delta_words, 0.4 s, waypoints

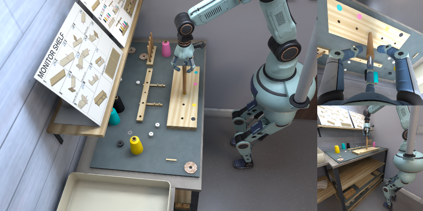R 54 951 965, 0 100 0, -28 0 -96, 40, tips 0 -28 146, 24 14 147, -24 14 146. Base. Camera 2053, -6 79 61, 100 8 0

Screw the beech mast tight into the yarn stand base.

R right 0 ccw 47 open 1i500500500m500500500
